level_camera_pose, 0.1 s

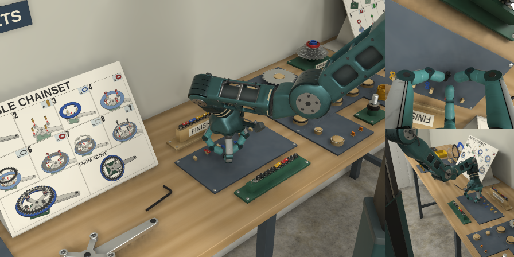R 68 827 1083, 0 100 0, -84 0 -55, 23, tips 0 -20 137, 16 10 136, -17 10 136. Base. Camera 843, -2 56 83, 100 3 0
R517707521500600500416500445023t500500500i500500500m500500500 B500500500

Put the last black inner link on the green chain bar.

R517707522500600500414500450019t500502499i499499499m501499499
